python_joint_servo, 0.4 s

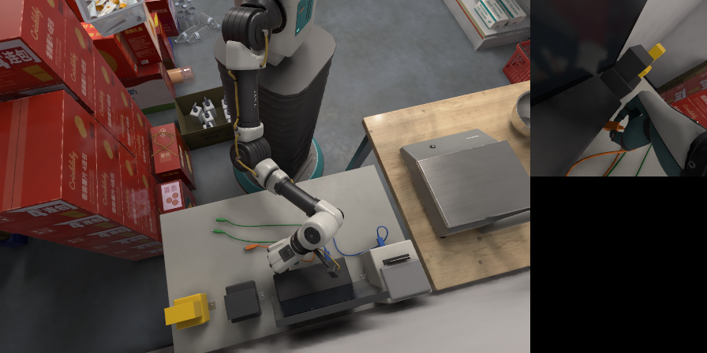R joints 20 34 79 -6 -109 99, 391 -565 920, 0 0 -100, -42 -91 0, 6, tips 14 31 124, 16 59 125, 7 45 63, -10 42 56, -22 42 51. Torso joints 408. Base. Camera 412 -649 1844, -23 29 -93, 82 58 -3
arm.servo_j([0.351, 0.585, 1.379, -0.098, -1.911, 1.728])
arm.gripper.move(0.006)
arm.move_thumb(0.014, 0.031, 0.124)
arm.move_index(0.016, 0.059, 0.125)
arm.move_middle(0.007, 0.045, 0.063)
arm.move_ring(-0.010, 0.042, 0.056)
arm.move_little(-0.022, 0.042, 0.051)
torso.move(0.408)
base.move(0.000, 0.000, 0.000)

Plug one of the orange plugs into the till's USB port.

arm.servo_j([0.155, 0.577, 1.645, -0.191, -1.901, 2.011])
arm.gripper.move(0.000)
arm.move_thumb(0.019, 0.055, 0.115)
arm.move_index(0.020, 0.036, 0.115)
arm.move_ring(-0.011, 0.043, 0.055)
arm.move_little(-0.021, 0.041, 0.052)
